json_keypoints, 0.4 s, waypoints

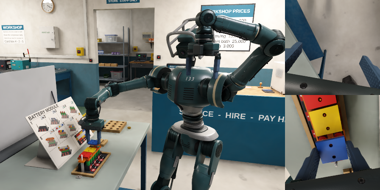R 549 -230 102, 0 0 -100, 56 -83 0, 50. L 330 255 494, 0 0 -100, 0 100 0, 110. Base. Camera 1078 711 610, -67 -71 -23, -73 68 1
{"right": {"points": [549.6, -229.4, 222.2, 529.9, -200.9, 102.1, 569.0, -258.6, 102.3]}, "left": {"points": [330.0, 254.6, 613.6, 330.0, 319.7, 493.7, 330.0, 189.7, 493.6]}, "base": [0.0, 0.0, 0.000]}

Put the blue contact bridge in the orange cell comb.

{"right": {"points": [549.3, -229.6, 216.2, 532.8, -205.0, 96.1, 566.1, -254.5, 96.3]}, "left": {"points": [329.3, 254.7, 614.5, 329.3, 319.7, 494.5, 329.3, 189.7, 494.5]}, "base": [0.6, -0.2, 0.000]}
